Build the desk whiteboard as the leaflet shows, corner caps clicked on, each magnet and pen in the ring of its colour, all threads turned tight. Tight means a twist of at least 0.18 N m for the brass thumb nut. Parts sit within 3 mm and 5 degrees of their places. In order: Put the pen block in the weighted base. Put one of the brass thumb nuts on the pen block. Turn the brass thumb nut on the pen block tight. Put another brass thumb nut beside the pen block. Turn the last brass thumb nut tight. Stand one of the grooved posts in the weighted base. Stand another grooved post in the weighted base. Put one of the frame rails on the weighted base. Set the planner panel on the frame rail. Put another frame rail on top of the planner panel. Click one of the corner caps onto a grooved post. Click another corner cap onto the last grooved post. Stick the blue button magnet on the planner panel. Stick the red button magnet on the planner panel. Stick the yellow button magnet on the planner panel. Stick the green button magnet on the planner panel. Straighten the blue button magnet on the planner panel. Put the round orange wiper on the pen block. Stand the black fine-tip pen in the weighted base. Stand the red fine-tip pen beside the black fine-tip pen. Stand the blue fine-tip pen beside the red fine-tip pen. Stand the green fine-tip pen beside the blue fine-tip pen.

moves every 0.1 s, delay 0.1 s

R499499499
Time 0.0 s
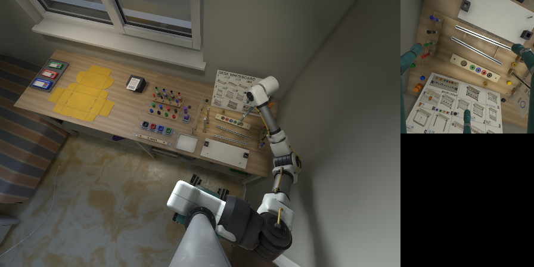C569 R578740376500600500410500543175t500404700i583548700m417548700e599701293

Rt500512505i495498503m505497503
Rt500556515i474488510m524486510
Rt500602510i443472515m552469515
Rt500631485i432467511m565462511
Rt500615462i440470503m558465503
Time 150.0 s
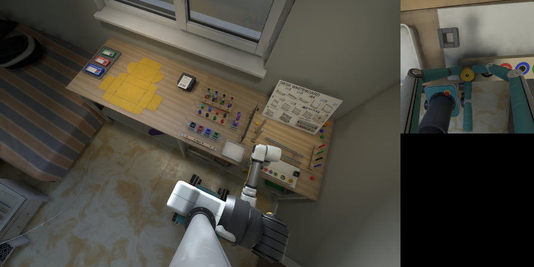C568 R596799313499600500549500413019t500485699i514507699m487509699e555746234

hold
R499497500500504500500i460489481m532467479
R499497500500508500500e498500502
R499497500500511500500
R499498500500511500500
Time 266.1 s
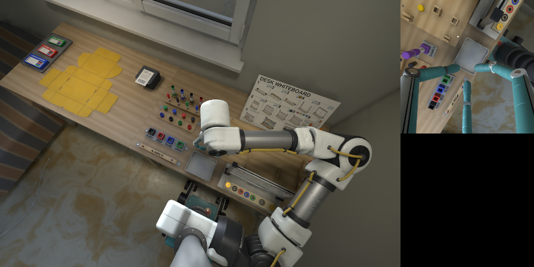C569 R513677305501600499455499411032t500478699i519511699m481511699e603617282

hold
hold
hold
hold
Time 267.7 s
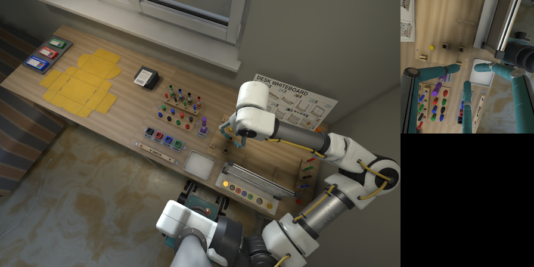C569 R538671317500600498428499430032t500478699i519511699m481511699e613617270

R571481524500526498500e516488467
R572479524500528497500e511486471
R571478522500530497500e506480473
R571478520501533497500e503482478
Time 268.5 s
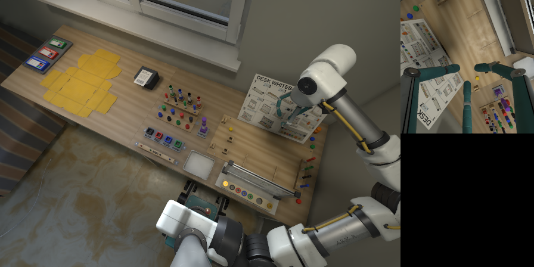C569 R589658333502600497400502494032t500478699i519511699m481511699e620608252

R576499512501529497500e501499497
R576507510501524497500e504508501
R575515509501520497500e505513505
R573523508501515497500
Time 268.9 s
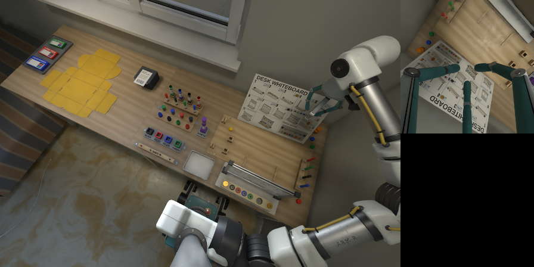C569 R615658337503600496405504530032t500478699i519511699m481511699e620606251

R570529507501512498500
R567537506500509498500
R563543505500507498500
R557550504500505498500e504528515
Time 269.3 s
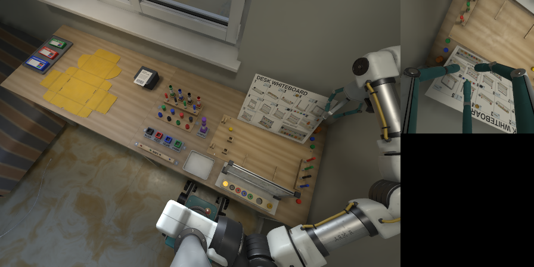C569 R640667340504600496411505545032t500478699i519511699m481511699e621613253

R551556503501504499500e504530513
R543562502e504532512
R536566502501502499500e505538514
R527563501
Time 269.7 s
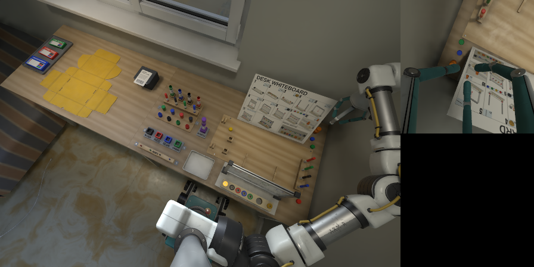C569 R661689341504600496413506550032t500478699i519511699m481511699e623626259

R519557500
R511547500
R505539500
R502534500
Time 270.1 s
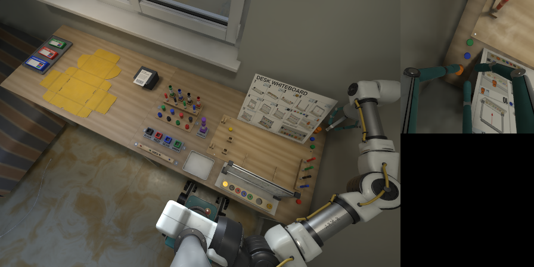C569 R668708341505600496414506550032t500478699i519511699m481511699e624635260

R501533499
R500533499e499517506
R500532499e498516506
R499532499e498517507
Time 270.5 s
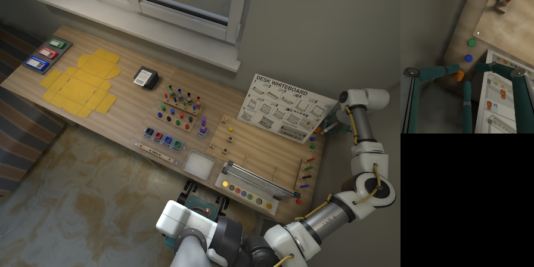C569 R669720341505600496414506550032t500478699i519511699m481511699e625640260

R498532499e498518507
R498533499e497519507
R498532499e497518507
R498529499
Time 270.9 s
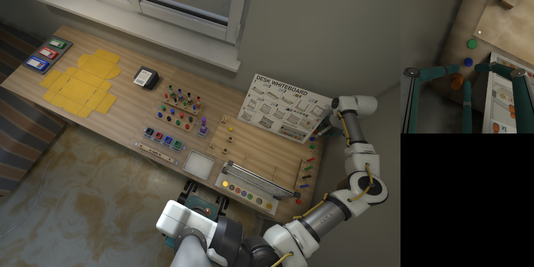C569 R669731342505600496414506550032t500478699i519511699m481511699e625644261

R498524499
R498517499
R498509499
R498505499
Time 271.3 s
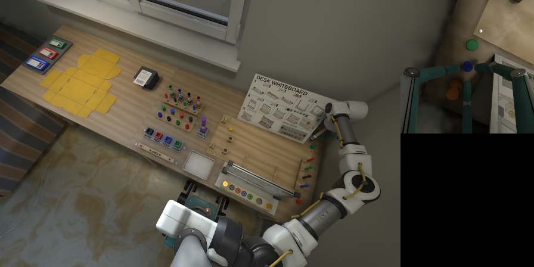C569 R669740342505600496414506550032t500478699i519511699m481511699e624649262

R499502499
R499501499
hold
hold
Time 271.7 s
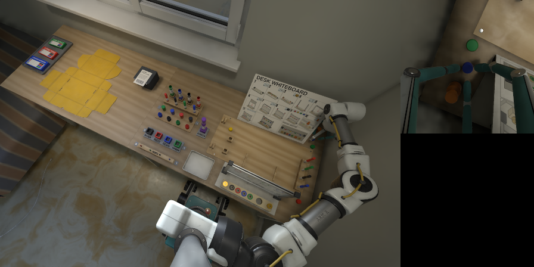C569 R669742342505600496414506550032t500478699i519511699m481511699e624650263

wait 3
R497497499
hold
hold
R498497498
hold
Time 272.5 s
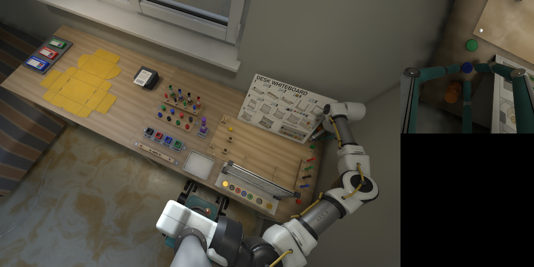C569 R669742342505600496414507550032t500478699i519511699m481511699e624650262

hold
R499500499
R499503498
R499507498
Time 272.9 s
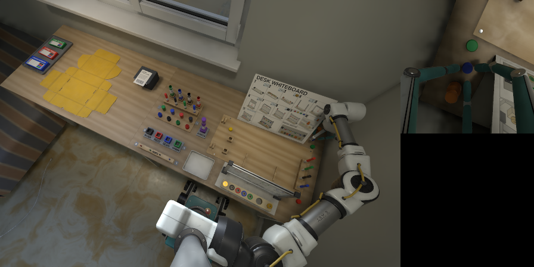C569 R669742342505600496414507550032t500478699i519511699m481511699e624650262

R499510498
R499513499
R499514499
R499511498
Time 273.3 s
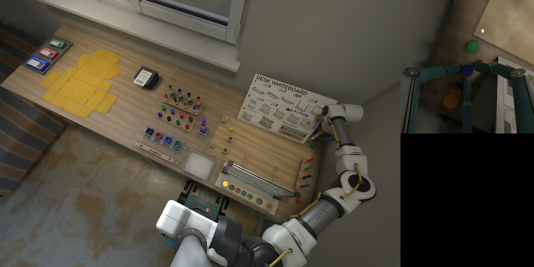C569 R669746341505600496414506550032t500478699i519511699m481511699e624652263

R499507498
hold
hold
hold
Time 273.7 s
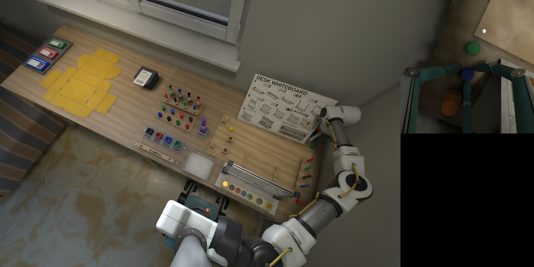C569 R669749341505600496414506550032t500478699i519511699m481511699e624654263

hold
Rt500505500i496498500m504498500
hold
Rt500505500i496498500
Rt500505500i496497500m504498500
Rt500505500i496497500m504498500
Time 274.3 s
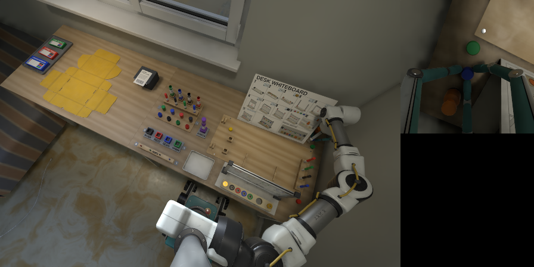C569 R669749341505600496414506550024t500483700i516509700m484509699e624654263

Rt500503499i496498499m503498499
Rt500508496i488493495m511493495
Rt500514494i480489491m519489492
R498496499t500516494i479488491m521488491
R498491499
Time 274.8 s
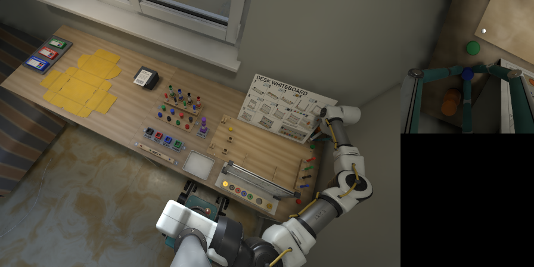C569 R669749341505600496414506550020t500485699i514508699m485508699e624654263

R498484499
R498477499
R499470498e500486501
R500464498
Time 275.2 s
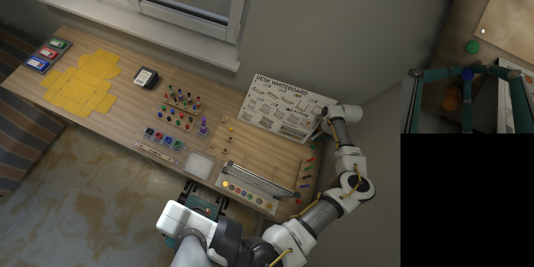C569 R669745341505600496414506550019t500485698i514508699m486508699e624652262

R499460497
R498457497
R497454497
R495451497
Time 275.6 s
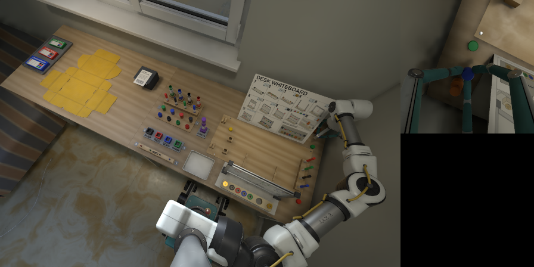C569 R669733341505600496414506550019t500485698i514508699m486508699e625645260

R493447497e499478498
R491443498e497475499
R487441499e496474500
R482440499e496475501
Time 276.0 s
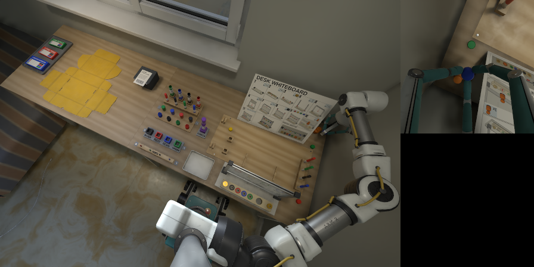C569 R668714340506600496414507550019t500485698i514508699m486508699e626635257

R476443501e495477500
R472447502e495479501
R471456503e494481502
R473467503
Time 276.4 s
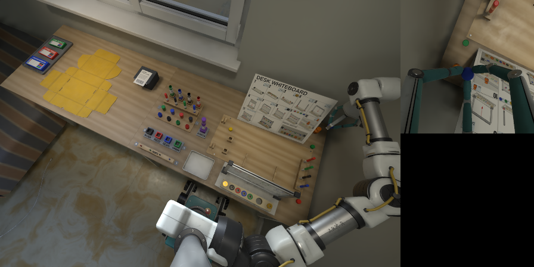C569 R660695341506600496414507550019t500485698i514508699m486508699e625626255

R479478503t500514496
R487489501
hold
hold
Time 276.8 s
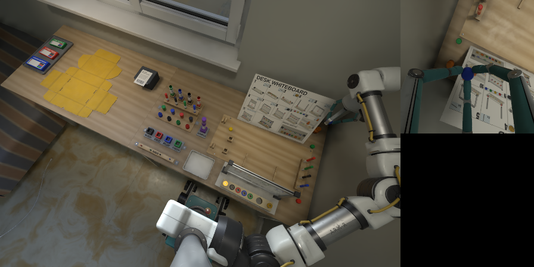C569 R654688342506600496414507550019t500485699i514508699m486508699e624624256

hold
hold
R498495499e500504503
R498490499
R498483499
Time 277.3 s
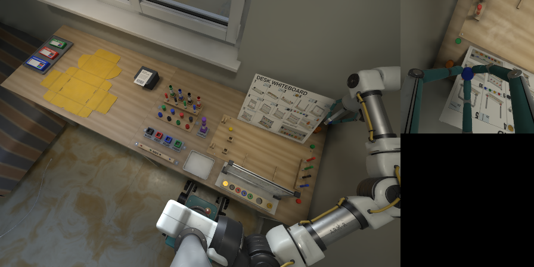C569 R654688342505600496414506550019t500485699i514508699m486508699e624624256

R499483499e499504504
R498488499
hold
Re500508503
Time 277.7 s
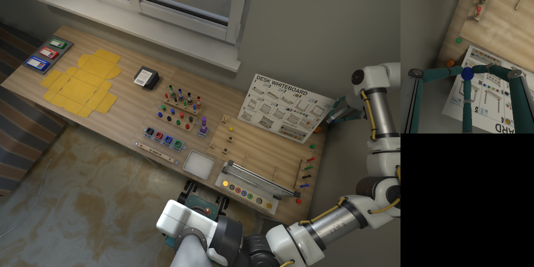C569 R654684342505600496414506550019t500485699i514508699m486508699e624625257

R498497499e499502502
R498492499e498504503
R499486499e496498504
R498484499e495493504
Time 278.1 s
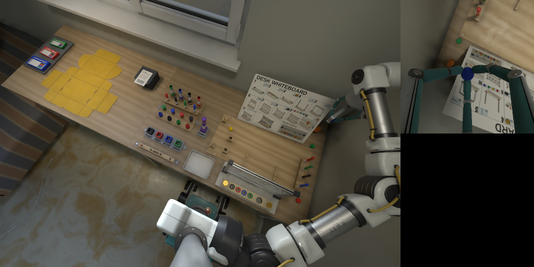C569 R655684343505600496414506550019t500485699i514508699m486508699e625627258

R498486499500500499500e495495504
R498481500e494492506
R498475499e493489506
R498471499e491483506
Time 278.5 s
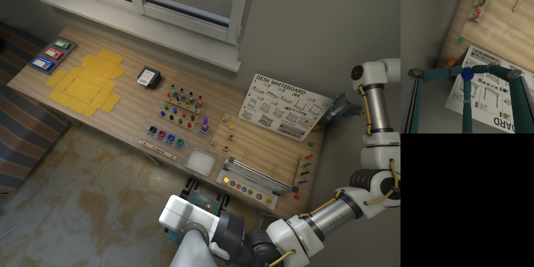C569 R657685348506600496414507550019t500485699i514508699m486508699e626631264

R498471499e491482508
R499476500e493485506
R498483500e495490505
R498486499e496492505
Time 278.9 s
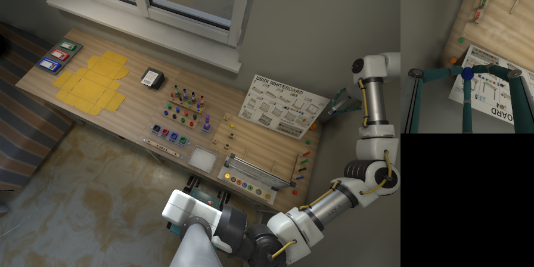C569 R660685355506600497414507550019t500485699i514508699m486508699e626633272

R498486499e496492504
R498482499e495489505
R498478499e494485506
R498475499e493481507
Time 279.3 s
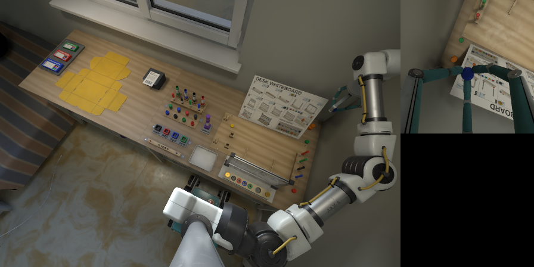C569 R661685357506600496414507550019t500485699i514508699m486508699e627635274

R498480499e495485505
R498478499e494484506
R499479499e495481505
R498476499e494482507
